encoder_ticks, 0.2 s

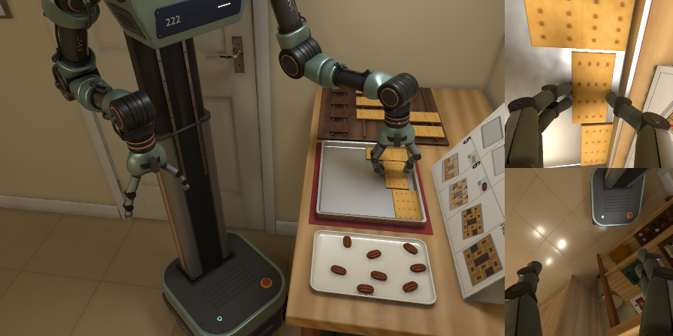R joints -40 2 141 1 -101 -89, 203 -240 98, 0 0 -100, 0 100 0, 126, tips 0 -75 146, 12 74 147, -12 74 147. L joints 8 11 88 7 -91 -141, 482 321 29, 8 7 -99, 77 63 11, 46, tips 0 32 145, 12 -31 146, -12 -31 146. Torso joints 916. Base. Camera 912 -483 728, -63 47 -62, 64 77 -6
1590,2067,3656,2062,899,1039,126,0,-75,146,12,74,147,-12,74,147,2139,2169,3054,2123,1009,445,46,0,32,145,12,-31,146,-12,-31,146,916,0,0,2048

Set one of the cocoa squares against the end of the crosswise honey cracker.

1591,2066,3655,2061,898,1038,126,0,-75,146,12,74,147,-12,74,147,2083,2138,3116,2028,1079,455,46,0,33,145,12,-32,146,-12,-31,146,916,0,0,2048
